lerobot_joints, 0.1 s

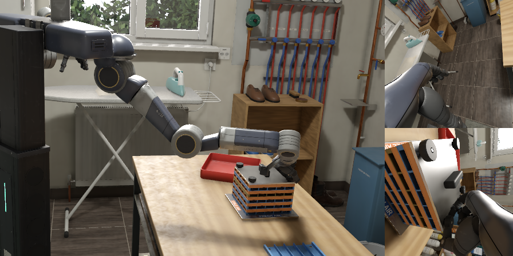R joints 60 56 -6 35 56 -86 -138, 517 -608 128, 57 -24 -79, 39 92 1, 10, tips 16 29 107, 18 64 108, 6 45 63, -11 43 56, -22 42 51. L joints -94 -66 144 125 79 -113 19, 336 357 364, 0 0 -100, -100 0 0, 96, tips 15 12 123, 21 -106 124, 4 -106 125, -13 -107 122, -28 -104 102. Torso joints 657. Base. Camera -905 -1399 746, 72 63 -28, 67 -74 6
{"right_j1.pos": 60.0, "right_j2.pos": 56.5, "right_j3.pos": -5.6, "right_j4.pos": 34.7, "right_j5.pos": 55.9, "right_j6.pos": -86.4, "right_j7.pos": -137.9, "right_grip.pos": 11, "right_thumb_x.pos": 16.1, "right_thumb_y.pos": 29.3, "right_thumb_z.pos": 107.0, "right_index_x.pos": 18.4, "right_index_y.pos": 64.1, "right_index_z.pos": 107.8, "right_middle_x.pos": 6.2, "right_middle_y.pos": 44.7, "right_middle_z.pos": 62.9, "right_ring_x.pos": -10.5, "right_ring_y.pos": 42.5, "right_ring_z.pos": 55.5, "right_little_x.pos": -22.3, "right_little_y.pos": 41.6, "right_little_z.pos": 50.6, "left_j1.pos": -94.4, "left_j2.pos": -66.2, "left_j3.pos": 143.8, "left_j4.pos": 124.7, "left_j5.pos": 79.2, "left_j6.pos": -112.8, "left_j7.pos": 18.5, "left_grip.pos": 100, "left_thumb_x.pos": 15.0, "left_thumb_y.pos": 12.0, "left_thumb_z.pos": 123.1, "left_index_x.pos": 21.1, "left_index_y.pos": -105.7, "left_index_z.pos": 124.2, "left_middle_x.pos": 4.0, "left_middle_y.pos": -106.2, "left_middle_z.pos": 125.3, "left_ring_x.pos": -12.5, "left_ring_y.pos": -106.9, "left_ring_z.pos": 121.5, "left_little_x.pos": -28.1, "left_little_y.pos": -104.4, "left_little_z.pos": 102.2, "t1.pos": 657.3, "forward.pos": 0.0, "left.pos": 0.0, "turn_left.pos": 0.0}

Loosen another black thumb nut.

{"right_j1.pos": 59.9, "right_j2.pos": 56.6, "right_j3.pos": -5.7, "right_j4.pos": 34.5, "right_j5.pos": 55.7, "right_j6.pos": -86.4, "right_j7.pos": -138.0, "right_grip.pos": 11, "right_thumb_x.pos": 16.1, "right_thumb_y.pos": 27.8, "right_thumb_z.pos": 106.9, "right_index_x.pos": 17.7, "right_index_y.pos": 65.6, "right_index_z.pos": 107.8, "right_middle_x.pos": 6.2, "right_middle_y.pos": 44.2, "right_middle_z.pos": 63.6, "right_ring_x.pos": -10.7, "right_ring_y.pos": 42.8, "right_ring_z.pos": 55.3, "right_little_x.pos": -21.9, "right_little_y.pos": 41.5, "right_little_z.pos": 50.5, "left_j1.pos": -94.5, "left_j2.pos": -66.3, "left_j3.pos": 143.7, "left_j4.pos": 124.7, "left_j5.pos": 79.2, "left_j6.pos": -112.8, "left_j7.pos": 18.5, "left_grip.pos": 100, "left_thumb_x.pos": 15.0, "left_thumb_y.pos": 12.0, "left_thumb_z.pos": 123.1, "left_index_x.pos": 21.1, "left_index_y.pos": -105.7, "left_index_z.pos": 124.2, "left_middle_x.pos": 4.0, "left_middle_y.pos": -106.2, "left_middle_z.pos": 125.3, "left_ring_x.pos": -12.5, "left_ring_y.pos": -106.9, "left_ring_z.pos": 121.5, "left_little_x.pos": -28.1, "left_little_y.pos": -104.4, "left_little_z.pos": 102.2, "t1.pos": 657.3, "forward.pos": -0.2, "left.pos": -0.1, "turn_left.pos": 0.0}
